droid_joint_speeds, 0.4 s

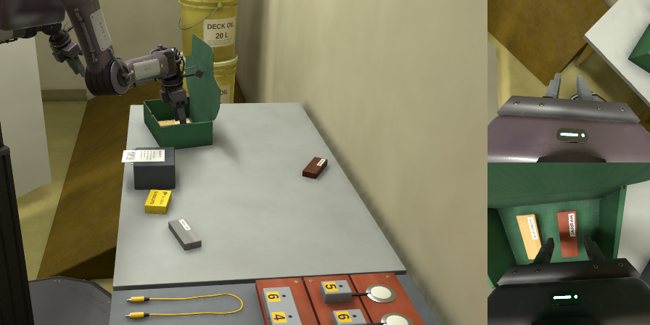R joints 9 8 -23 82 -17 -79 66, 494 -132 62, 16 -8 -98, -45 -89 0, 59. L joints -27 4 14 121 -33 -63 25, 403 279 150, 47 0 -88, 0 -100 0, 30. Torso joints 903. Base. Camera -729 -1484 776, 68 60 -43, 67 -74 3

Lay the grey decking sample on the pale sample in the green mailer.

[-0.08, -0.12, -0.01, 0.05, 0.82, -0.04, -0.79, 0.46, 0.00, 0.00, 0.00, 0.00, -0.01, -0.01, 0.00, 0.72, -0.002, 0.000, 0.000, 0.000]
